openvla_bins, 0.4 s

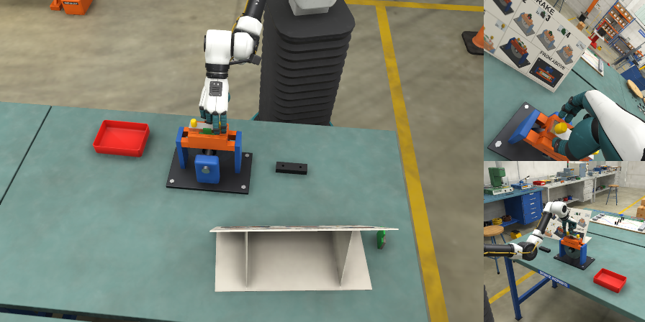R -58 -108 1185, 0 60 80, -9 79 -60, 33, tips 15 23 124, 24 71 125, 6 71 125, -10 40 66, -21 39 60. Base. Camera 1946, 0 -61 -79

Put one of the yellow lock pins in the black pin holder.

128 128 128 128 128 128 46 128 136 128 128 121 128 128 121 128 128 128 128 128 128 128 128 128 128
